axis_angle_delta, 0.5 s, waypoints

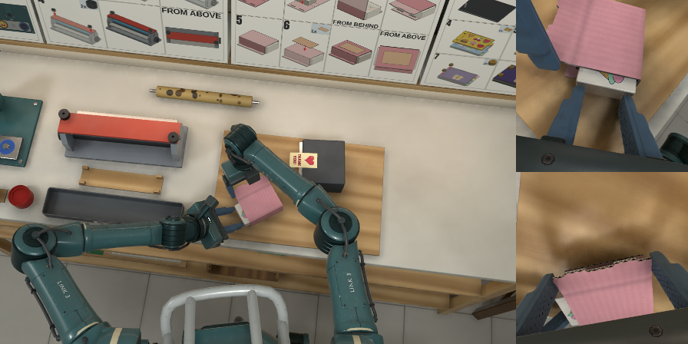R 528 -3 51, -17 -10 -98, 50 -87 0, 95. L 439 36 32, 36 -63 -68, -86 -51 1, 36. Base. Camera 46 -39 1496, 34 1 -94, 4 -100 0

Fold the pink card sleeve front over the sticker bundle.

right position: 0.0 0.0 -0.1; rotation: -0.19 -0.97 0.16 0.2; gripper: 9.0
left position: 0.5 -0.6 2.9; rotation: -0.85 -0.53 0.00 7.4; gripper: 2.3
base: 0.0 0.0 0.0
